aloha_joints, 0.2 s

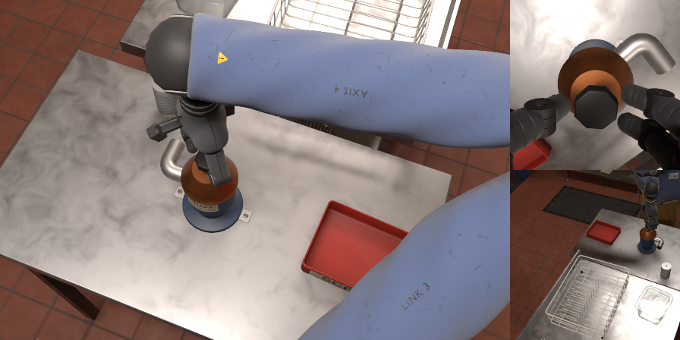R joints -19 129 34 133 -70 32 151, 527 -364 1068, 0 0 -100, 100 9 0, 47, tips 0 -35 176, 15 34 178, -15 34 178. Torso joints 575. Camera 87 -288 1918, 42 -16 -90, -31 -95 2
[-0.328, 2.245, 0.596, 2.314, -1.222, 0.563, 2.637, 0.31, 0.000, -0.035, 0.176, 0.015, 0.034, 0.178, -0.015, 0.034, 0.178, 0.575]

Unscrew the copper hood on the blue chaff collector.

[-0.329, 2.245, 0.595, 2.313, -1.221, 0.562, 2.632, 0.26, 0.000, -0.030, 0.176, 0.015, 0.029, 0.178, -0.015, 0.029, 0.178, 0.575]
